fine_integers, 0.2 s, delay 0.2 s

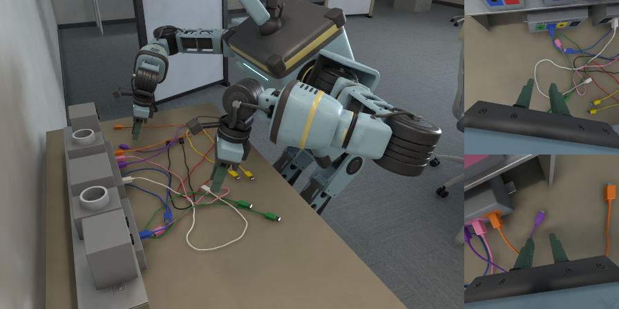R 537 -213 55, 31 -5 -95, -16 -99 0, 32. L 447 352 197, 28 -11 -96, -35 -94 0, 32. Base. Camera 677 968 680, -34 -78 -53, -91 40 0
53739,-21287,5471,30631,-2491,4910,3168,44724,35201,19741,30038,-5402,4523,3167,0,0,0

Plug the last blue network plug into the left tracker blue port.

53695,-21251,10291,30632,-2483,4869,3168,44709,35208,19690,30036,-5400,4516,3167,-2,0,0
